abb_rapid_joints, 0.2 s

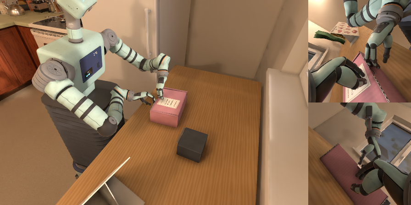R joints 60 17 -92 113 10 -123 137, 406 70 835, 65 14 -74, 73 16 67, 21, tips 13 23 104, 18 55 105, 3 58 105. L joints 41 32 -21 112 97 -103 -6, 463 89 879, 17 -3 -98, -5 100 -4, 4, tips 13 -31 104, 17 -47 105, 4 -48 105. Torso joints 212. Base. Camera 676 -692 1497, -24 73 -63, 95 30 -2
T_ROB_R: MoveAbsJ [59.5,17.0,-91.9,113.3,10.4,-123.2,136.9], vmax, fine, tool0;
T_ROB_R: g_MoveTo 20.9;
T_ROB_R: Set_thumb [12.7,23.1,104.1];
T_ROB_R: Set_index [17.6,55.3,105.2];
T_ROB_R: Set_middle [2.9,57.8,105.2];
T_ROB_L: MoveAbsJ [40.6,32.0,-21.3,112.0,97.3,-102.7,-6.0], vmax, fine, tool0;
T_ROB_L: g_MoveTo 3.9;
T_ROB_L: Set_thumb [12.8,-31.2,104.3];
T_ROB_L: Set_index [17.1,-47.4,105.2];
T_ROB_L: Set_middle [3.8,-48.0,104.6];
Set_torso [212.3];
Set_base [0.0,0.0,0.0];

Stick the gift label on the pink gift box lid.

T_ROB_R: MoveAbsJ [59.5,17.0,-91.8,113.2,10.5,-123.0,137.0], vmax, fine, tool0;
T_ROB_R: g_MoveTo 22.3;
T_ROB_R: Set_thumb [12.6,22.9,104.0];
T_ROB_R: Set_index [17.5,55.0,105.2];
T_ROB_R: Set_middle [2.8,59.5,106.0];
T_ROB_L: MoveAbsJ [45.5,31.3,-22.9,106.8,100.1,-103.6,-5.0], vmax, fine, tool0;
T_ROB_L: g_MoveTo 6.0;
T_ROB_L: Set_thumb [12.8,-29.2,104.3];
T_ROB_L: Set_index [18.1,-48.4,105.2];
T_ROB_L: Set_middle [3.8,-49.0,105.6];
